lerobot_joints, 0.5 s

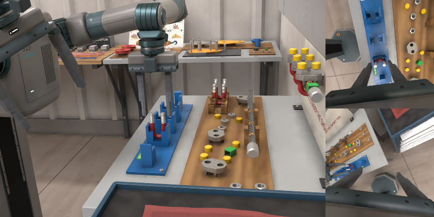R joints 70 81 -28 126 -67 104 -99, 418 -404 239, 25 27 -93, -46 -81 -36, 128. L joints 101 9 -90 100 -80 89 4, 524 -66 102, 0 0 -100, 100 6 0, 59. Torso joints 613. Camera 818 -1006 447, -27 91 -33, 96 26 -6
{"right_j1.pos": 69.7, "right_j2.pos": 80.9, "right_j3.pos": -28.1, "right_j4.pos": 125.7, "right_j5.pos": -66.7, "right_j6.pos": 103.5, "right_j7.pos": -99.1, "right_grip.pos": 100, "left_j1.pos": 100.8, "left_j2.pos": 8.9, "left_j3.pos": -90.4, "left_j4.pos": 99.7, "left_j5.pos": -79.7, "left_j6.pos": 89.4, "left_j7.pos": 4.2, "left_grip.pos": 46, "t1.pos": 612.9}

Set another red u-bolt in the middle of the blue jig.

{"right_j1.pos": 69.8, "right_j2.pos": 80.7, "right_j3.pos": -28.1, "right_j4.pos": 125.6, "right_j5.pos": -66.6, "right_j6.pos": 103.7, "right_j7.pos": -99.0, "right_grip.pos": 100, "left_j1.pos": 102.6, "left_j2.pos": 20.7, "left_j3.pos": -89.9, "left_j4.pos": 101.9, "left_j5.pos": -77.6, "left_j6.pos": 91.7, "left_j7.pos": -5.2, "left_grip.pos": 49, "t1.pos": 612.1}
